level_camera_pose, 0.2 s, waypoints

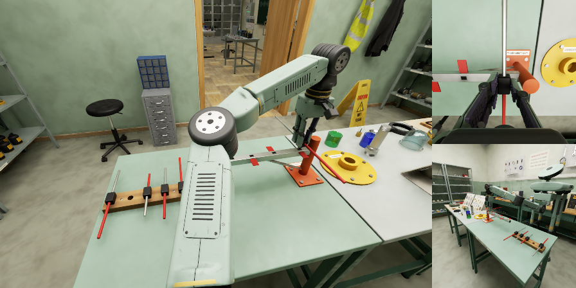R 288 342 506, 0 100 0, 98 0 20, 23. Base. Camera 1295, 0 58 81, 100 0 0
R572586376500600500598500520023 B500500500

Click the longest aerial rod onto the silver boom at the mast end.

R572587376500600500598500520001
